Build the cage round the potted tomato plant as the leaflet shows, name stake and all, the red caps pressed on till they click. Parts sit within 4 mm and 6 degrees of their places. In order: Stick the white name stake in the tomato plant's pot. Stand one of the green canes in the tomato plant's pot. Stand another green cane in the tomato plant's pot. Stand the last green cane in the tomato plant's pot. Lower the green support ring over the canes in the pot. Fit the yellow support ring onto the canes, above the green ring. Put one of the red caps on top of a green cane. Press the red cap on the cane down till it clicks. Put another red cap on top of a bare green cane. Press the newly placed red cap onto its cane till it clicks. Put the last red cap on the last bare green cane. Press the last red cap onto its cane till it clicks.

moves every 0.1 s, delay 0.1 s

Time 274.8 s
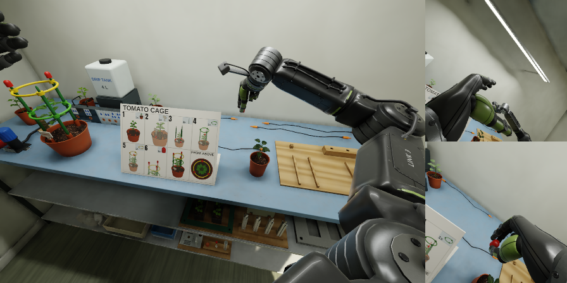C540 R526577394492599509506491599012t514533624i521559626m502562628r490540566l479539559e593553325 L439510301598493519520534408096t515512623i521394624m504394625r487393622l472396602e400596248 E470540

R456483485500492500500
R455485485500492501500e474493514
R455488486500491501500e473493513
R455492487500491500500e472493512
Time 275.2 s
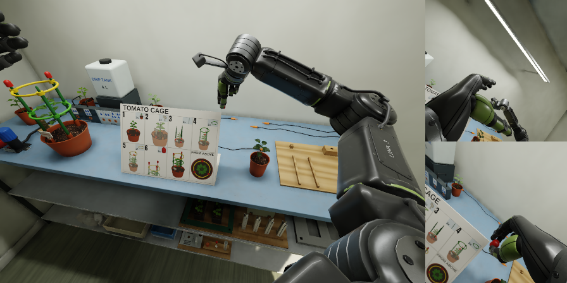C540 R507571388490599508494491599012t514533624i521559626m502562628r490540566l479539559e582550331 L439510301598493519520534408096t515512623i521394624m504394625r487393622l472396602e400596248 E470540

R455495487500491500500
R455495487500491500500
R455496488500491500500
R455498489500491500500
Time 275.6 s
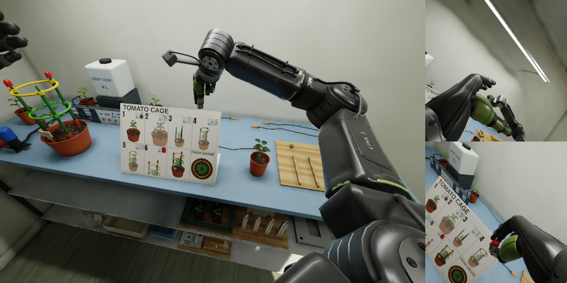C540 R488568383490599506480492598012t514533624i521559626m502562628r490540566l479539559e570548336 L439510301598493519520534408096t515512623i521394624m504394625r487393622l472396602e400596248 E470540

R454498490501491501500
R454498491501492501500
R456497492500493500500e464495503
R461497494500493500500e468493501
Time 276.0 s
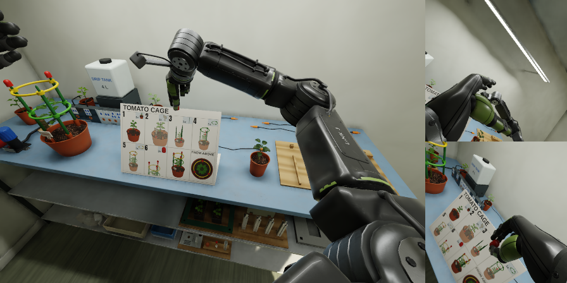C540 R468568379489599505468491594012t514533624i521559626m502562628r490540566l479539559e555547339 L439510301598493519520534408096t515512623i521394624m504394625r487393622l472396602e400596248 E470540

R472497495500495501500
R484498497500497501500
R494498498
hold
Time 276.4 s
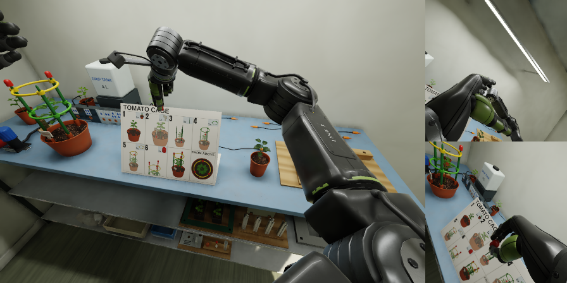C540 R457568378488599504462492592012t514533624i521559626m502562628r490540566l479539559e545545339 L439510300598493519520534408096t515512623i521394624m504394625r487393622l472396602e400596248 E470540

R501499499501500500500
R501499499
hold
hold
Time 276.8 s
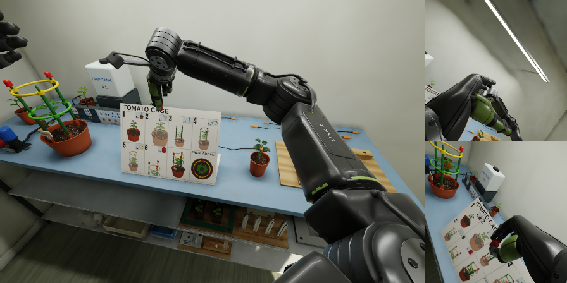C540 R457567378488599505462491592012t514533624i521559626m502562628r490540566l479539559e544545339 L439510301598493519520534408096t515512623i521394624m504394625r487393622l472396602e400596248 E470540

hold
R502499499
R503499500
hold
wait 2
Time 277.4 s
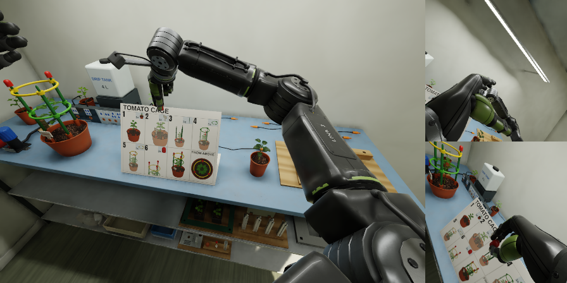C540 R457568378488599505462491592012t514533624i521559626m502562628r490540566l479539559e545545339 L439510301598493519520534408096t515512623i521394624m504394625r487393622l472396602e400596248 E470540

B502502500
B507506500
B514512500
B521519500
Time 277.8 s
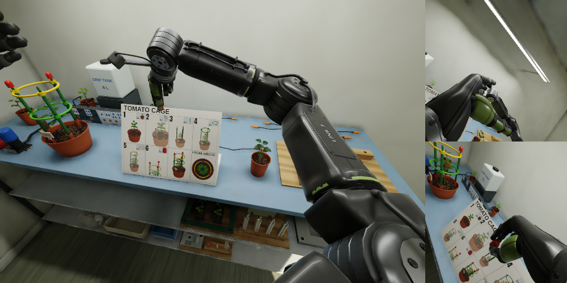C540 R457567378488599505462491592012t514533624i521559626m502562628r490540566l479539559e544545339 L439510301598493519520534408096t515512623i521394624m504394625r487393622l472396602e400596248 E470540

B529525500
B535531500
B540535500
B544539500
